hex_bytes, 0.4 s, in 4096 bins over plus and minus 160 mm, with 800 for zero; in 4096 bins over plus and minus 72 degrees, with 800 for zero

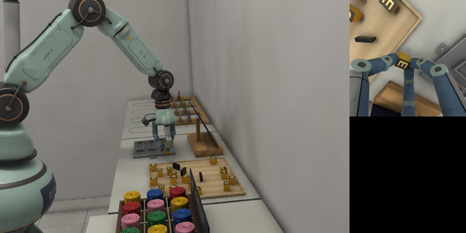R -62 458 1316, 1 100 0, -24 0 97, 15, tips 0 -26 146, 8 6 147, -7 7 148. Base. Camera 1326, -2 25 97, 100 6 0

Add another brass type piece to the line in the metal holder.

761CA08057FC806398FF8800800800800800800800800800800800800
